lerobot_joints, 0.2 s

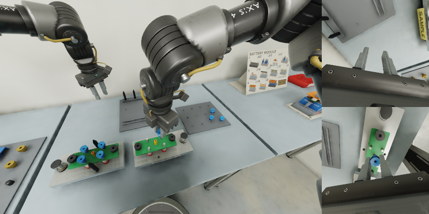R joints 128 0 -98 118 -64 30 78, 357 9 1018, 1 0 -100, -72 -69 0, 21. L joints 132 29 -129 93 -73 35 -146, 550 300 1040, 0 0 -100, -92 39 0, 34. Torso joints 651. Base. Head 1 43. Camera 133 2 1352, 73 1 -68, 2 -100 0
{"right_j1.pos": 128.4, "right_j2.pos": -0.2, "right_j3.pos": -97.8, "right_j4.pos": 117.9, "right_j5.pos": -64.0, "right_j6.pos": 29.8, "right_j7.pos": 78.4, "right_grip.pos": 19, "left_j1.pos": 132.2, "left_j2.pos": 29.3, "left_j3.pos": -129.0, "left_j4.pos": 93.3, "left_j5.pos": -72.7, "left_j6.pos": 34.7, "left_j7.pos": -146.5, "left_grip.pos": 31, "t1.pos": 650.7, "forward.pos": 0.0, "left.pos": 0.0, "turn_left.pos": 0.0, "pan.pos": 1.2, "tilt.pos": 43.0}

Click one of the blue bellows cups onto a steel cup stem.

{"right_j1.pos": 128.3, "right_j2.pos": -5.8, "right_j3.pos": -94.6, "right_j4.pos": 116.6, "right_j5.pos": -63.5, "right_j6.pos": 29.6, "right_j7.pos": 84.0, "right_grip.pos": 0, "left_j1.pos": 132.2, "left_j2.pos": 29.3, "left_j3.pos": -129.0, "left_j4.pos": 93.2, "left_j5.pos": -72.7, "left_j6.pos": 34.7, "left_j7.pos": -146.5, "left_grip.pos": 31, "t1.pos": 650.7, "forward.pos": 0.0, "left.pos": 0.0, "turn_left.pos": 0.0, "pan.pos": 1.0, "tilt.pos": 43.0}
